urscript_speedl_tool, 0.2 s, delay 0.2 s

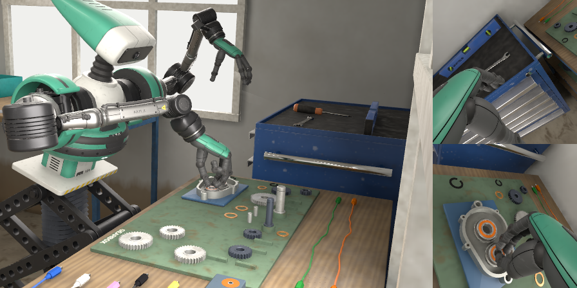R 8 373 1168, -1 100 0, 96 0 28, 4, tips 15 36 123, 23 54 124, 6 56 124, -10 41 62, -22 39 57. L 50 158 1607, 0 100 0, -92 0 39, 96, tips 15 12 123, 21 -106 124, 4 -106 125, -13 -107 122, -28 -104 102. Base. Camera 422, 1 23 97, 100 -5 0

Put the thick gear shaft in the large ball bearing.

speedl(in_tool([-0.149, 0.114, -0.088, 0.01, 0.00, -0.10]), a=5) # right
rq_move(178) # right
set_thumb([-0.001, -0.011, 0.002]) # right
set_index([-0.001, 0.013, 0.002]) # right
set_middle([0.000, 0.010, 0.001]) # right
set_ring([0.000, 0.001, 0.005]) # right
set_little([0.000, 0.000, 0.000]) # right
speedl(in_tool([0.000, 0.000, 0.000, 0.00, 0.00, 0.00]), a=5) # left
rq_move(0) # left
set_thumb([0.000, 0.000, 0.000]) # left
set_index([0.000, 0.000, 0.000]) # left
set_middle([0.000, 0.000, 0.000]) # left
set_ring([0.000, 0.000, 0.000]) # left
set_little([0.000, 0.000, 0.000]) # left
set_base([-0.002, 0.000, 0.00])
